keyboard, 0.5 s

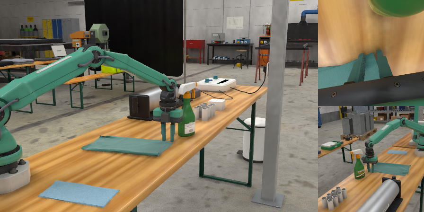R 32 421 1291, 0 100 0, 95 0 -32, 24. Camera 435, 0 22 98, 100 1 0

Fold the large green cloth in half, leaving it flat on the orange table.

> r1 x24
